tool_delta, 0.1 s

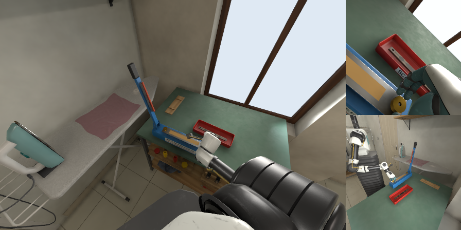R 192 697 413, 1 100 0, 36 0 93, 29, tips 15 24 124, 24 68 125, 6 69 126, -10 43 56, -22 41 51. Base. Head -33 46. Camera 793, 0 72 69, 100 0 0

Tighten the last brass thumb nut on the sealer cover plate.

R500500499500501439501t500500500i500501500m500501500r500499504l500499503 B500500500
